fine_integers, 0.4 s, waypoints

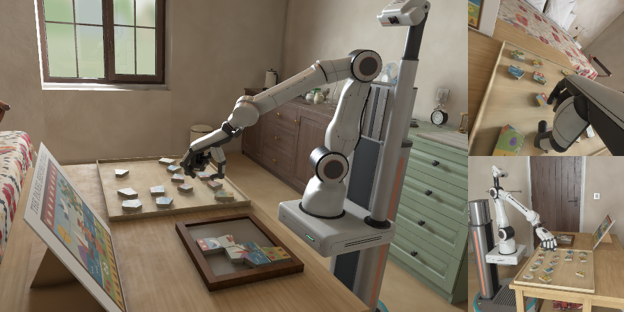R 474 -168 51, 1 0 -100, 85 -53 1, 29, tips 23 31 155, 23 102 157, 9 62 106, -14 57 94, -30 55 84. Base. Camera 931 988 529, -42 -86 -30, -90 43 7
47426,-16786,5109,27389,15198,184,2897,2335,3150,15534,2319,10174,15694,903,6180,10579,-1378,5695,9353,-3025,5533,8448,0,0,0

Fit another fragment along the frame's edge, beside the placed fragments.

43528,-25696,3960,25158,18402,212,2919,2336,3127,15534,2317,10183,15693,901,6209,10538,-1380,5695,9361,-2996,5534,8455,-12,-23,-1
